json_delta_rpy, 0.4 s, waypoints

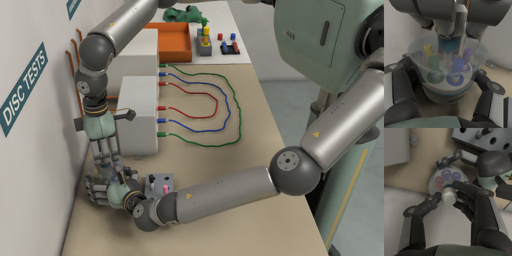R 668 -109 127, 1 0 -100, 5 100 0, 27, tips 0 -20 144, 23 17 145, 0 24 147, -23 16 145. L 668 -107 38, 19 -95 -25, -98 -20 -1, 94, tips 0 54 145, 23 -55 147, 0 -58 147, -23 -59 147. Base. Camera 778 644 790, -35 -70 -62, -90 44 2

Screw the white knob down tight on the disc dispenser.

{"right": {"position": {"x": -1.3, "y": 0.0, "z": -0.2}, "rotation": {"roll": 0.0, "pitch": 0.1, "yaw": -49.8}, "grip": 0.09, "thumb": {"thumb_x": 0.0, "thumb_y": 6.4, "thumb_z": -1.8}, "index": {"index_x": 0.0, "index_y": -2.0, "index_z": 0.0}, "middle": {"middle_x": 0.0, "middle_y": -11.1, "middle_z": -2.9}, "ring": {"ring_x": 0.0, "ring_y": -2.0, "ring_z": 0.0}}, "left": {"position": {"x": 0.1, "y": 0.4, "z": 0.0}, "rotation": {"roll": 0.0, "pitch": -0.1, "yaw": 0.1}, "grip": 0.63, "thumb": {"thumb_x": 0.0, "thumb_y": -21.0, "thumb_z": -0.7}, "index": {"index_x": 0.0, "index_y": 11.1, "index_z": 0.9}, "middle": {"middle_x": 0.0, "middle_y": 11.3, "middle_z": 1.1}, "ring": {"ring_x": 0.0, "ring_y": 11.4, "ring_z": 0.7}}, "base": {"forward": 0.0, "left": -0.1, "turn_left": 0.0}}
